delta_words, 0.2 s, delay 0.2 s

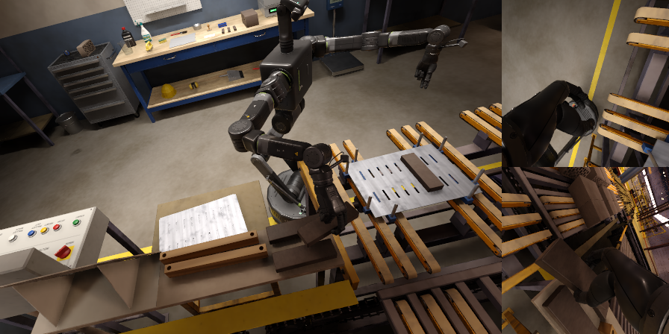R 117 733 438, -24 96 -12, 46 0 -89, 53, tips 16 15 124, 24 83 125, 6 83 125, -10 42 56, -22 42 51. L 737 755 1161, -34 76 -56, -34 -65 -68, 28, tips 15 -26 124, 24 -68 125, 6 -68 125, -10 -40 66, -21 -39 59. Base. Camera 1065, -13 70 70, 98 18 0

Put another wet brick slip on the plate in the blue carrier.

R right 107 down 14 away 91 ccw 23 close 15t501520496i499489499m499489498r500500500l500500500 L right 0 tipaway 0 open 1t500500500i500499500m500501500r500500500l500500500 B500500500
